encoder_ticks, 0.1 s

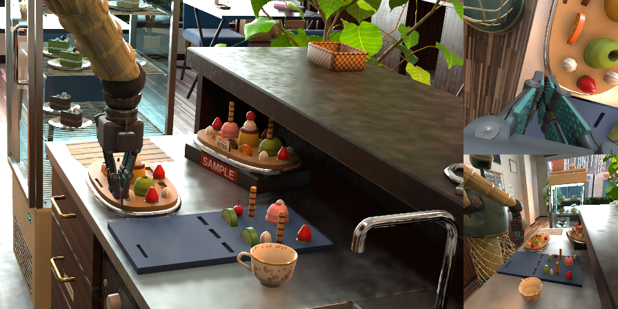R joints 134 41 34 129 -76 -53 -35, 567 -199 78, 0 1 -100, 98 21 0, 4. Torso joints 582. Base. Camera 467 -1686 657, 21 93 -31, 98 -19 8
3568,2518,2438,3515,1184,1444,1646,4,582,0,0,2048

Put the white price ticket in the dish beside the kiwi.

3550,2464,2475,3525,1196,1471,1705,0,582,0,0,2048
